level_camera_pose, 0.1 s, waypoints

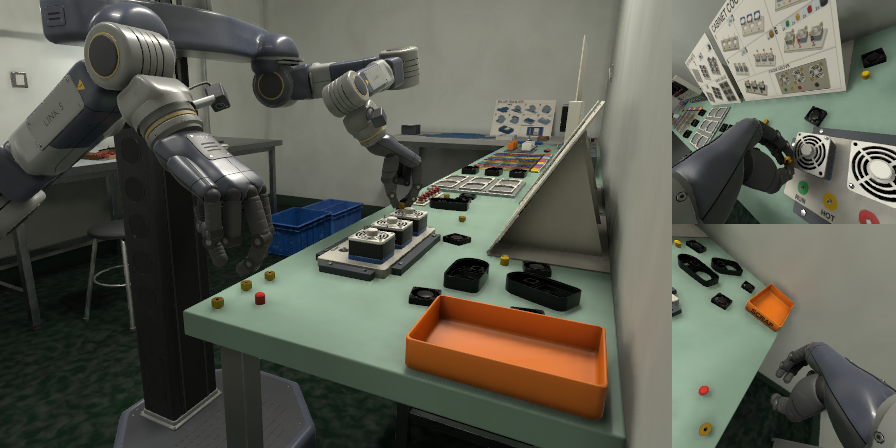R -111 168 484, 0 100 0, 88 0 -47, 23, tips 15 28 124, 24 66 126, 6 66 125, -10 40 66, -22 39 59. L 131 199 920, 0 100 0, -96 0 -28, 7, tips 15 -36 123, 24 -59 125, 6 -56 124, -10 -40 62, -21 -39 56. Base. Camera 267, 0 26 97, 100 0 0
R472542371500600500588500453023t500500500i500500500m500500500r500500500l500500500 L533550480500600500404500472007t500500500i500500500m500500500r500500500l500500500 B500500500

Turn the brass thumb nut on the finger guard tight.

Rl500500501 L533550480500600500401500514000t502486496i499509497m501504498r500500497l501499499
